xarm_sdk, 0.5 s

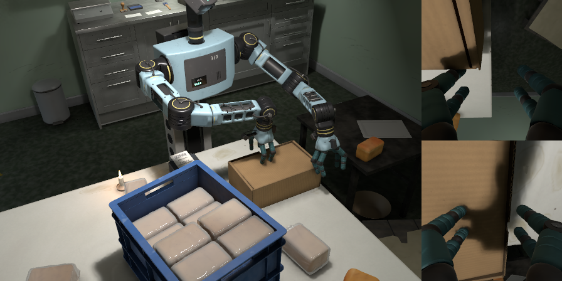R 430 47 124, -13 2 -99, -98 14 14, 69, tips 18 -43 131, 19 42 131, -19 42 131, -19 -44 131. L 645 209 108, 34 -4 -94, 15 99 2, 70, tips 19 43 131, 19 -43 131, -19 -43 131, -19 43 131. Base. Camera 1425 -741 1064, -72 41 -57, 53 85 -6
right.set_servo_cartesian([430.0, 46.7, 123.8, 172.2, 0.2, -98.1])
right.set_gripper_position(527)
right.move_thumb(18.3, -43.1, 131.2)
right.move_index(18.6, 42.3, 131.4)
right.move_middle(-18.6, 42.2, 131.2)
right.move_ring(-18.6, -44.4, 131.1)
left.set_servo_cartesian([644.6, 209.5, 107.7, 178.9, 20.1, 170.8])
left.set_gripper_position(535)
left.move_thumb(18.5, 43.2, 131.1)
left.move_index(18.6, -43.4, 131.4)
left.move_middle(-18.6, -42.9, 131.3)
left.move_ring(-18.6, 42.8, 131.2)
base.move(0.0, 0.0, 0.0)

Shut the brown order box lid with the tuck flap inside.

right.set_servo_cartesian([424.5, 44.1, 166.4, 177.6, 0.2, -97.3])
right.set_gripper_position(370)
right.move_thumb(18.3, -31.3, 131.0)
right.move_index(18.6, 32.0, 131.4)
right.move_middle(-18.6, 30.8, 131.2)
right.move_ring(-18.6, -31.5, 131.1)
left.set_servo_cartesian([660.5, 227.5, 153.9, 179.9, 19.9, 171.8])
left.set_gripper_position(534)
left.move_thumb(18.5, 42.6, 131.0)
left.move_index(18.6, -42.6, 131.4)
left.move_middle(-18.6, -43.1, 131.3)
left.move_ring(-18.6, 43.1, 131.2)
base.move(0.0, 0.1, 0.0)
